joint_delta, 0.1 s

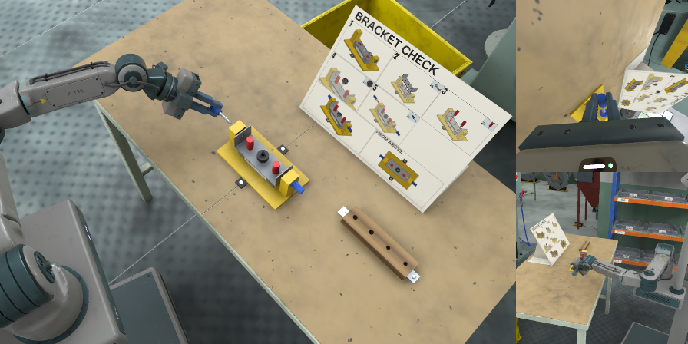R joints -96 92 -90 104 67 41 93, 569 284 65, 72 -38 -58, 68 19 71, 15. Torso joints 517. Base. Camera 342 -366 1013, 23 41 -88, 89 -45 2

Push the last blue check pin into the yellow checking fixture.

R503497504505505494493485 B500500500
